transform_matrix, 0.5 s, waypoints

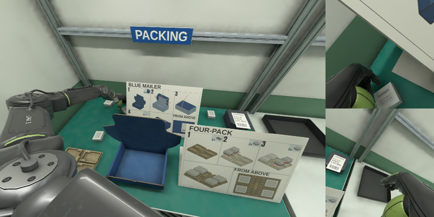R 484 -389 387, 0 0 -100, 100 0 0, 96, tips 15 -12 123, 21 106 124, 4 106 125, -13 107 122, -28 104 102. L 503 536 45, -1 1 -100, -98 19 1, 34, tips 15 -12 124, 15 -79 125, 6 -44 74, -10 -40 66, -21 -39 60. Base. Camera 95 37 626, 63 32 -71, 45 -89 0
right matrix: 0.000 1.000 -0.002 0.484 1.000 0.000 0.000 -0.389 0.000 -0.002 -1.000 0.387; gripper: 0.096; thumb: 0.015 -0.012 0.123; index: 0.021 0.106 0.124; middle: 0.004 0.106 0.125; ring: -0.013 0.107 0.122; little: -0.028 0.104 0.102
left matrix: -0.189 -0.982 -0.012 0.503 -0.982 0.189 0.011 0.536 -0.009 0.014 -1.000 0.045; gripper: 0.034; thumb: 0.015 -0.012 0.124; index: 0.015 -0.079 0.125; middle: 0.006 -0.044 0.074; ring: -0.010 -0.040 0.066; little: -0.021 -0.039 0.060
base: 0.000 0.000 0.000

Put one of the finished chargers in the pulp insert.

left matrix: -0.188 -0.982 -0.010 0.503 -0.982 0.188 0.012 0.537 -0.010 0.012 -1.000 0.029; gripper: 0.012; thumb: 0.017 -0.033 0.121; index: 0.017 -0.058 0.121; middle: 0.006 -0.044 0.072; ring: -0.010 -0.040 0.064; little: -0.021 -0.039 0.058
